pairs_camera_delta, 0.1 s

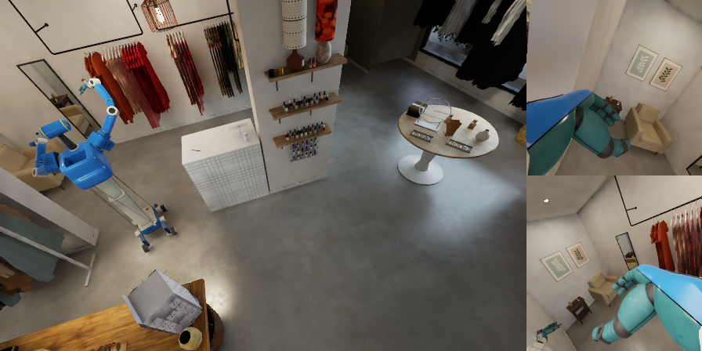R -1894 -866 2276, -68 73 6, -56 -58 59, 74, tips 15 2 124, 21 92 126, 4 91 126. L -2469 -359 2393, -47 -25 85, 81 -51 30, 37, tips 15 -21 124, 22 -73 126, 4 -73 125. Base. Camera 2783, -13 -64 -75

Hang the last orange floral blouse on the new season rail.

R: position x=-1 y=-1 z=+2 rotation rx=-0.1 ry=+0.0 rz=+0.0 | L: position x=-1 y=-1 z=+2 rotation rx=+0.0 ry=+0.0 rz=+0.0 | base forward=+40 left=+7 turn_left=-3.3
